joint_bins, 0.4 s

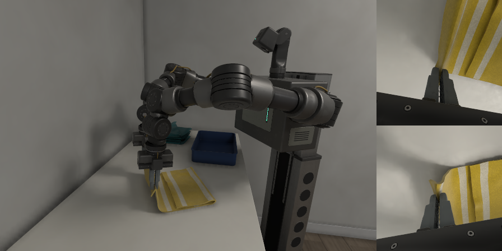R joints 103 3 -114 72 -71 17 69, 607 -76 94, 5 0 -100, -100 0 -5, 4. L joints 104 11 -116 78 -69 16 -112, 609 135 95, 5 0 -100, -100 -1 -5, 4. Torso joints 676. Base. Camera 724 817 503, -31 -91 -27, -95 31 3

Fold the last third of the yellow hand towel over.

135 141 140 178 125 106 162 0 135 144 139 179 126 105 161 0 128 128 128 128
